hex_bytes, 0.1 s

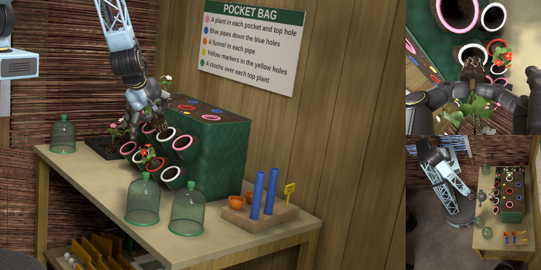R -118 400 1618, 30 71 64, -81 54 -23, 7, tips 0 -18 158, 30 99 175, 0 13 160, -30 102 174. Camera 682, 3 27 96, 99 -11 0

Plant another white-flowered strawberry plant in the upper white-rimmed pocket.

807802818800800800FFF800800800800800800800800800800800800
